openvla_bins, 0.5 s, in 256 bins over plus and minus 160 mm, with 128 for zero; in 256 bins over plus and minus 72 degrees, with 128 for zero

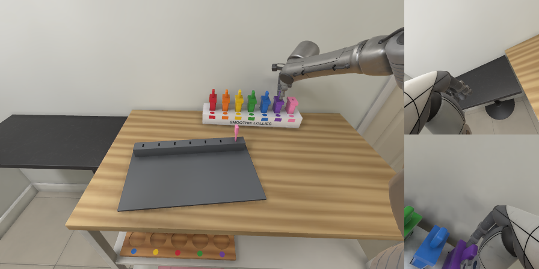R 351 -178 865, 3 77 64, 17 -64 75, 11, tips 15 30 134, 19 66 136, 7 49 68, -11 47 60. L -494 -10 360, 0 77 63, 31 60 -74, 104, tips 9 10 133, 25 -112 135, 7 -113 135, -11 -113 131. Base. Head -18 39. Camera 1348, 0 -77 -63

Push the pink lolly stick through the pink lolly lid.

128 119 120 128 128 128 75 126 116 128 126 141 128 128 127 135 128 125 135 128 128 128 128 128 128 255 128 128 128 128 128 128 128 128 128 128 128 128 128 128 128 128 128
